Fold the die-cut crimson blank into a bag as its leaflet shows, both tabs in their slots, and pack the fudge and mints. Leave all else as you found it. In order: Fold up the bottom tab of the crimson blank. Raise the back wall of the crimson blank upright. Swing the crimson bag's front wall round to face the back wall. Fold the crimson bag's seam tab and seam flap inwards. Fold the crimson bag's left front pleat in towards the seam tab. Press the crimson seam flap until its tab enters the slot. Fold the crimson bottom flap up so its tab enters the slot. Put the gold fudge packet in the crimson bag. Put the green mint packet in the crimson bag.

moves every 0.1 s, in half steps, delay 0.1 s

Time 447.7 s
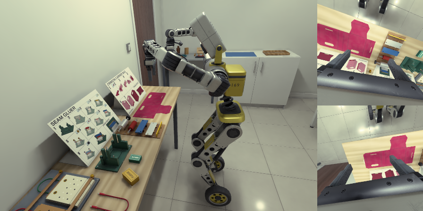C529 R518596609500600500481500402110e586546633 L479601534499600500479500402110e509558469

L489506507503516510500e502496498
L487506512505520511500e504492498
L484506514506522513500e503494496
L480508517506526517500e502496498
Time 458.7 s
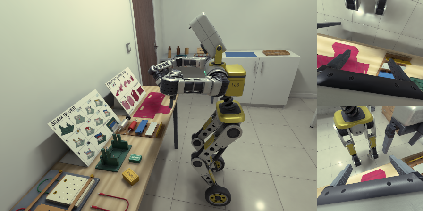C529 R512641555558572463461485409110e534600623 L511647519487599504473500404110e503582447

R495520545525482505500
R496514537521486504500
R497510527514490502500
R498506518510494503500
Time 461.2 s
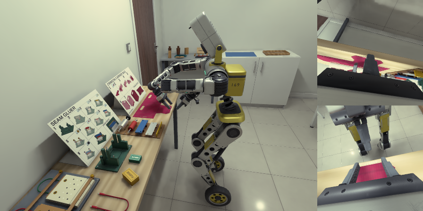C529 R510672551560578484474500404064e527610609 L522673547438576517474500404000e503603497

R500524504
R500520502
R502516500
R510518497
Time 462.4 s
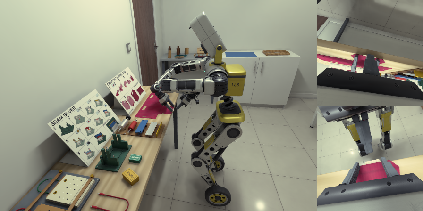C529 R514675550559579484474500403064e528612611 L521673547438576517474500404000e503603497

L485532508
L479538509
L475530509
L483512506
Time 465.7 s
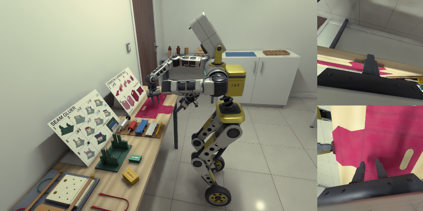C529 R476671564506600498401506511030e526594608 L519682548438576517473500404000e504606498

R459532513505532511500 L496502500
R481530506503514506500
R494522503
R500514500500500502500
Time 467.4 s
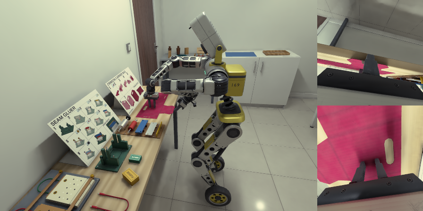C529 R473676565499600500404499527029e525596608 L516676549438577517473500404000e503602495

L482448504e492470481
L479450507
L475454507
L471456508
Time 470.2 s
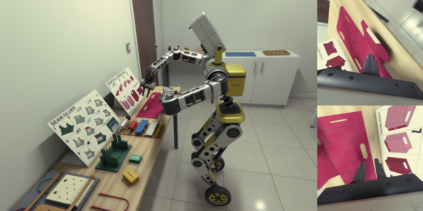C529 R460651566471595508408470525027e528581609 L495663546483576562519564426000e505609441

L529530490
L525534493
L518536496
L510536499
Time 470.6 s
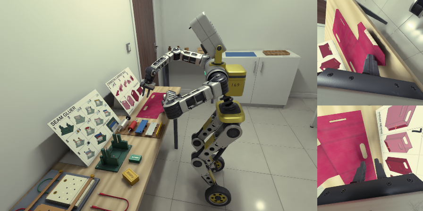C529 R460651566471595508408470525027e528581609 L501671545483576562519565426000e506615440

L504530500
L500524500
L500514500
hold
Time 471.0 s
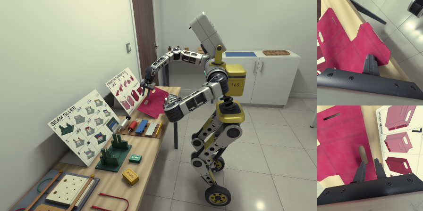C529 R460651566471595508408470525027e528581609 L501675545483576563519565426000e507618440

hold
hold
R494520501
R490540501
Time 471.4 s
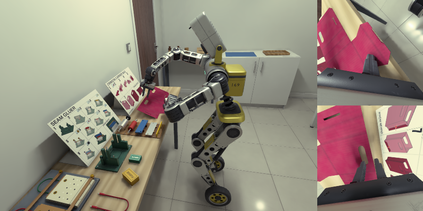C529 R460652566471595508408470525027e528582609 L501675545483576563519565427000e507618440

R490544503
R490538503
R490534503
R490530501
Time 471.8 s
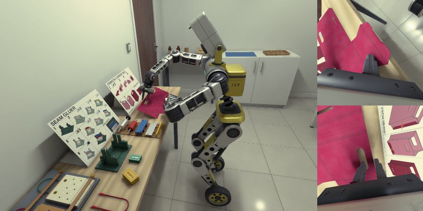C529 R458661567471595508408470525027e526587607 L501675545483576563519565427000e507618440

R494516501
hold
hold
R500500500502500500489
hold
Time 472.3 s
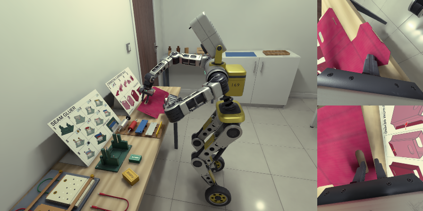C529 R457663567471595508408470525025e525588607 L501675545483576563519565427000e507618440

R498500500500500500500
hold
R504494500
R512478497500500498497
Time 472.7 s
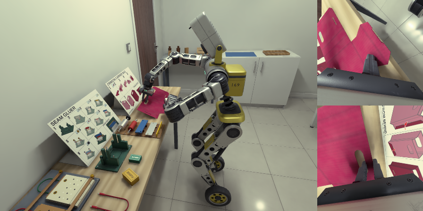C529 R457663567471595508408469525018e526588607 L501675545483576563519565427000e507618440

R517468494497500492500
R521466493494500483500
R521466493491498479504
R523468493486498482500
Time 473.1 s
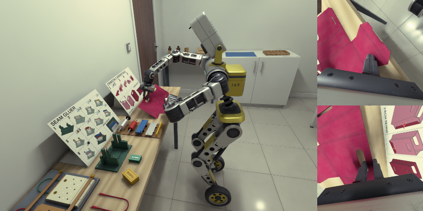C529 R461655566480598505406480526017e526585608 L501675545483576563519565427000e507618440

R523468493480498484504
R524470495480498482500
R526472495480500484510
R528474495481500490500
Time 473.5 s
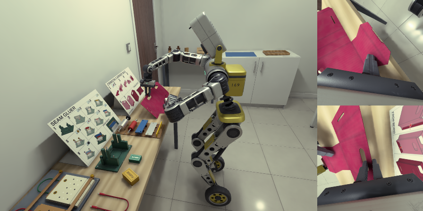C529 R467649564493599490404496526026e529584612 L501675545483576563519565427000e507618440

R529478492483500494500
R529482490484500500500
R531486490484500502500
R531486492484500504491
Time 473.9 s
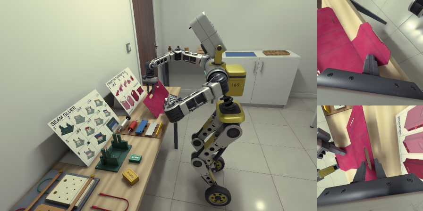C529 R475644562494597476404500526026e533584620 L501675545483576563519565427000e507618440

R533488492486500504500
R533490492486500504500
R533492490484500504500e528500533
R535494490484500504500
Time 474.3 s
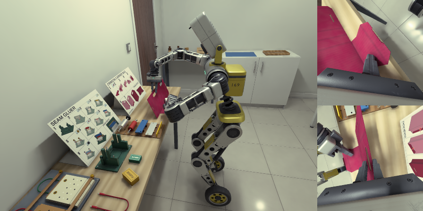C529 R482642560490593465404500527017e539584628 L501675545483576563519565427000e507618440

R537496489484500504500
R535498490484500504500
R535500492486500502500
R537500491486500502500
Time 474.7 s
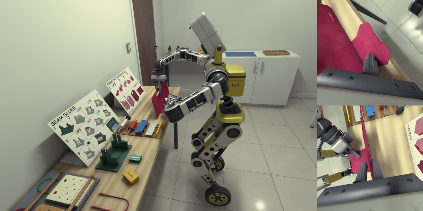C529 R490641558488589456404500527017e545586634 L501675545483576563519565427000e507618440

R529500492488500501500
R514502496
R504502498
hold
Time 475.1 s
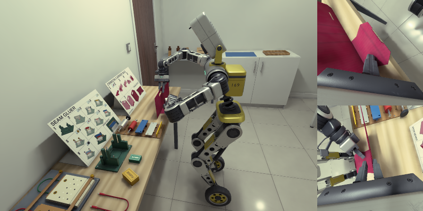C529 R493641557487587452404501527017e549588637 L501675545483576563519565427000e507618440

hold
R498500500500500500483
hold
hold
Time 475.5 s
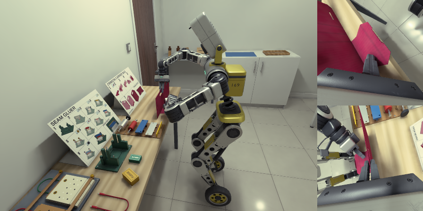C529 R493641557487587452404500527001e549588637 L501675545483576563519565427000e507618440

hold
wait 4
L505488495498498496500
L509462491499494492510
L509430491502486482507e495456489
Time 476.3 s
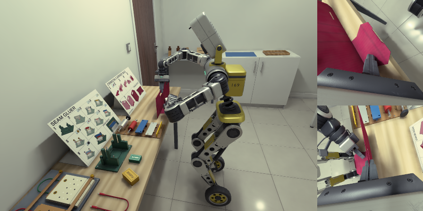C529 R493641557487587452404500527001e549588637 L502672544484577562522564427000e507616439

L508408487502478469511
L504398485501470460500
L500400486500466454506
L491402489500462450500
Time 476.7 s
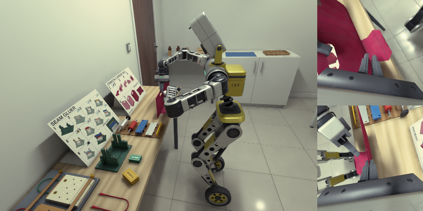C529 R493641557487587452404501527001e548588637 L503651541493579561554554436017e507604435

L483408494497458446506
L478416499495456444500
L470428504493458444505
L455458514494462448500
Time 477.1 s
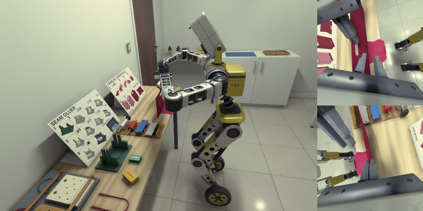C529 R493641557487587452404501527001e548588637 L499634540505581558585528455028e505597437

Re500502500 L444490523492466455500e481492543
L458522521494478470500
L482540514
L497546510500498498500
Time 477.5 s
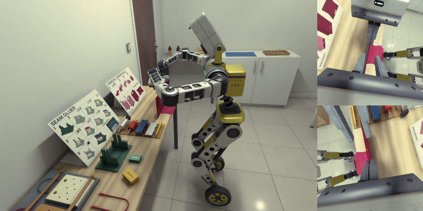C529 R493641557487587452404501527001e548588637 L490633544516581557596500473028e502598444

L499538510
L501524508
L500508502500500502472
hold
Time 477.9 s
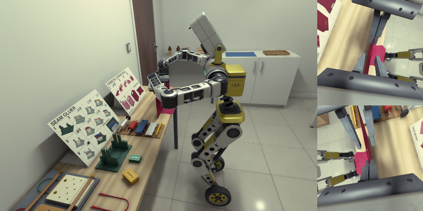C529 R493641557487587452404501527001e548588637 L490640546516581557596500473027e502600445

hold
hold
R500500500500500500525
hold
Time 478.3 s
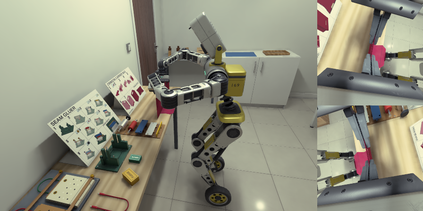C529 R493641557487587452404500526001e548588637 L490640546516581557596500473001e502600445

hold
L500500500
R500500504502500500500
R504500516512500497500
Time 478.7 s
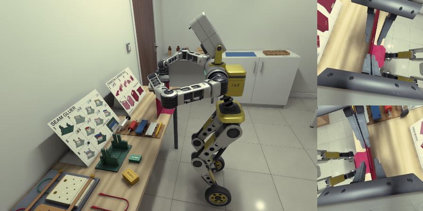C529 R493641557487587452404500526026e549588637 L490640546515581557596500473001e502600445

R508502531525500493500
R514502551541500489500e488460481
R518504568553500485500e485450474
R521504576559500485500
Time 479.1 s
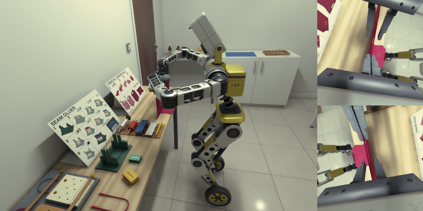C529 R495641566493596473404500526026e547580634 L490640546515581557596500473001e502600445

R522504578560500483500
R522504582560500483500
R523506586558498483500
R525510590557498485500
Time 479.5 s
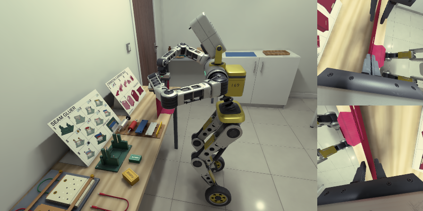C529 R501643586507597522404501526026e543574627 L490640546515581557596500474001e502600445

R525512590551500486500e492486485
R523512574535500490500
R516510552520500496500
R507506527
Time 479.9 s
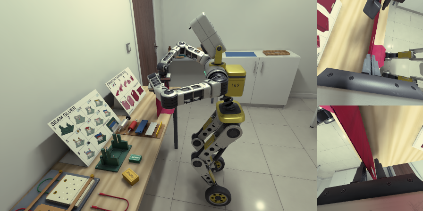C529 R505645602513587548404500526026e543572627 L490640546515581557596500474001e502600445

R501502508502500500474
hold
hold
hold
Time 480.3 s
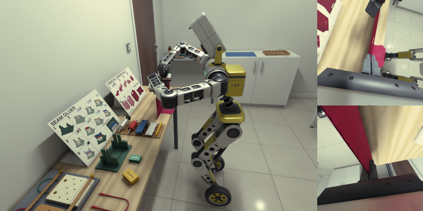C529 R505645603513586549404500526001e543573627 L490640546515581557596500474001e502600445

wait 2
R492500501500488500500
R482498502500472500500
R472496503500456500500 L500498500
R464496502498444498500 L500496500
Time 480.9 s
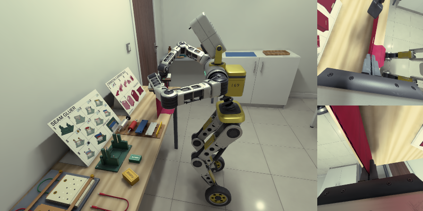C529 R502645603504586550400500508001e543572627 L490640545515581557596500474001e502600445

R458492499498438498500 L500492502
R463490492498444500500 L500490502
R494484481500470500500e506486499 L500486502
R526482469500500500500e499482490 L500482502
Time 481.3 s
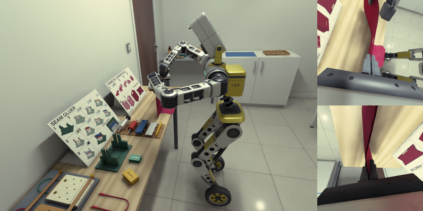C529 R495644603487586548404500473001e546571629 L490638545516581557596500473001e502599445

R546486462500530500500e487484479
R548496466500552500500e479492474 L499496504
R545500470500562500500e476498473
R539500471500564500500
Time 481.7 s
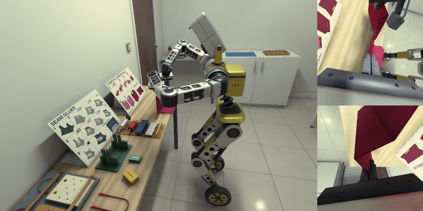C529 R505641595501586550400500502002e542569624 L490636545516581557596500473002e502598445

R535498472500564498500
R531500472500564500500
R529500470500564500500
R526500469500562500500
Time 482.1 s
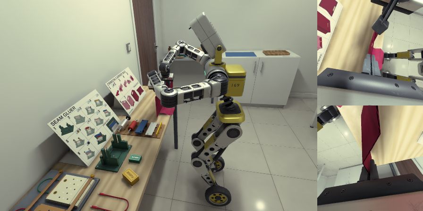C529 R512641590521587545410500543001e539570621 L490636546515581557596500474001e502598445

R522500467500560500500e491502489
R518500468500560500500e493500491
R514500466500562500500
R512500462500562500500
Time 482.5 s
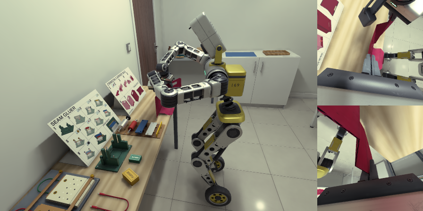C529 R517641582541587529442500582002e537571620 L489636545514581557597501475001e502598445

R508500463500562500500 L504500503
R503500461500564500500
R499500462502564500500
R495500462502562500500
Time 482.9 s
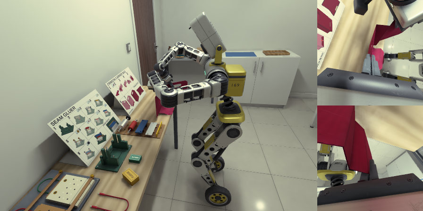C529 R519641575549586510479500598002e538572621 L489636546514581557597501476001e502598445

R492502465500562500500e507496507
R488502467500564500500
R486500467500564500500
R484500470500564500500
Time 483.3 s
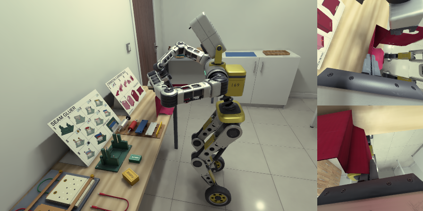C529 R517641566548586485530500595002e540572623 L489636546514581557597501476001e502598445

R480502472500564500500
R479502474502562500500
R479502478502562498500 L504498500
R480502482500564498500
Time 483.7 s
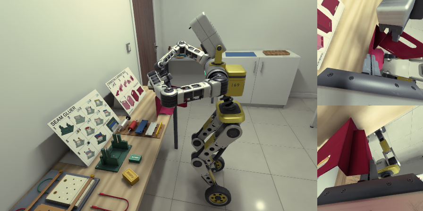C529 R514641560538587467565500576002e543571627 L489636546514581557597501475001e502598446

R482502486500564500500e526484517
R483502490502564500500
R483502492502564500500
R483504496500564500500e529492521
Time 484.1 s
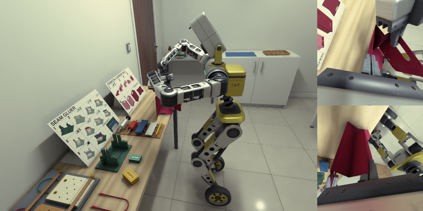C529 R511641556520587454592500539002e549567630 L489636546513581557597501476002e502598446

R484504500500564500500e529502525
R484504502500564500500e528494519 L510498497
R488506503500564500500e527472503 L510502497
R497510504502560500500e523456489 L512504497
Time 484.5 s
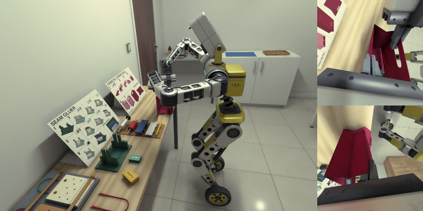C529 R509641555494586450599499488002e555564633 L488637546512581557597502477003e502598446

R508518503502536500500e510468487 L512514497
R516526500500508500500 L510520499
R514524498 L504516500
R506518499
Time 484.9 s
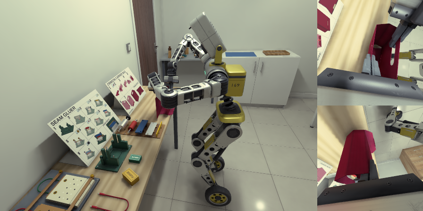C529 R511645555486586451596500473002e556560631 L490640546515581557597500474001e502600445

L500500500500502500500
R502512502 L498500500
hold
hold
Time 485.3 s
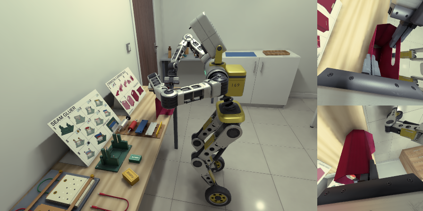C529 R511645555486586452596501473002e556560631 L490640546515581557596501473001e502600446

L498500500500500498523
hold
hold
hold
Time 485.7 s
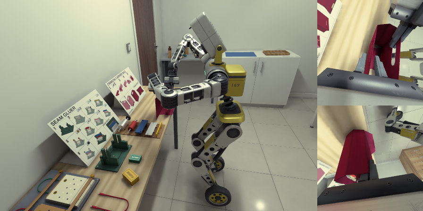C529 R511645555486586452596501473002e556560631 L490640546516581557596500473024e502600446

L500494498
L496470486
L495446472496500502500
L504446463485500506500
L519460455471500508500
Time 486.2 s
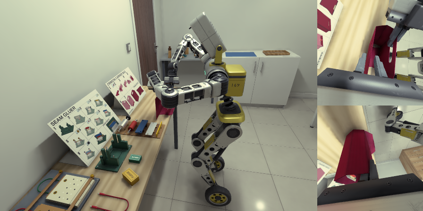C529 R511645555486586452596501473002e556560631 L489632541514582555596501473024e503595443

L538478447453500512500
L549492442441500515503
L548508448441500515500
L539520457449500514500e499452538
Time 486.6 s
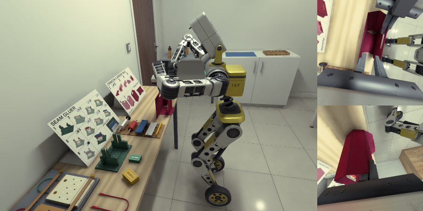C529 R511645555486586452596501473002e556560631 L498628530506597523596501473027e503582448

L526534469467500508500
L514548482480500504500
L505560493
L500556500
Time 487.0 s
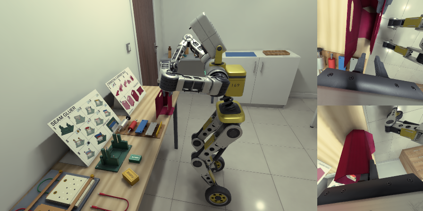C529 R511645555486586452596501473002e556560631 L503638524499600500596501473027e502581452

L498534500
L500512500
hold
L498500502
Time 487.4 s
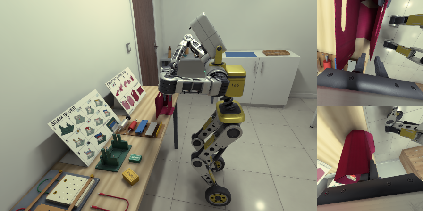C529 R511645555486586452596501473002e556560631 L503643524500600500596500473027e501583452

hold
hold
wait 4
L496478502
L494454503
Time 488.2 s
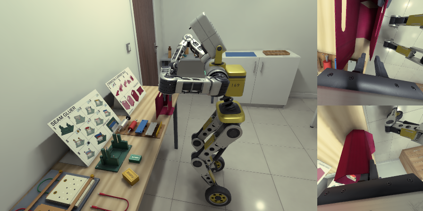C529 R511645555486586452596501473002e556560631 L503639524500600500596501473027e502582452

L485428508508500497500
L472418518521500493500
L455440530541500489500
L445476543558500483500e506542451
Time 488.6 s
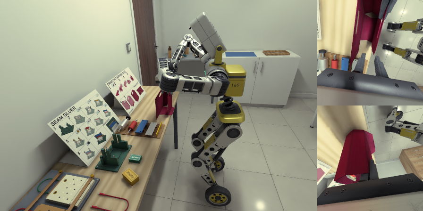C529 R511645555486586451596501473002e556560631 L497626528504599517596501473027e503580448

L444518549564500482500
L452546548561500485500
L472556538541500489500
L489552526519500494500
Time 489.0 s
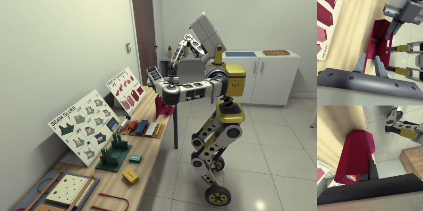C529 R511645555486586452596501473002e556560631 L488634538515582555596500473027e504596440

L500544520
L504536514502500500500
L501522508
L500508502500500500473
